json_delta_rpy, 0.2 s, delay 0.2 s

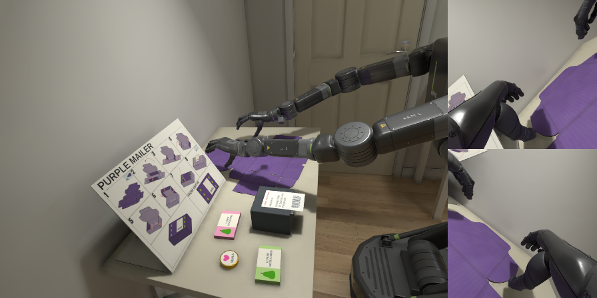R 766 -137 882, 60 9 -79, 78 11 61, 75, tips 15 2 125, 21 92 126, 4 92 125, -12 93 122, -27 90 109. L 809 117 883, 62 -11 -78, -72 32 -62, 74, tips 15 -2 125, 21 -92 126, 4 -92 125, -12 -92 122, -28 -94 108. Base. Camera 409 942 1382, 37 -81 -45, -93 -34 -14

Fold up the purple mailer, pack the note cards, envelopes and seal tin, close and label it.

{"right": {"position": {"x": -8.7, "y": 1.7, "z": -3.8}, "rotation": {"roll": 0.0, "pitch": 0.2, "yaw": 0.6}}, "left": {"position": {"x": -10.0, "y": 0.0, "z": -4.6}}}
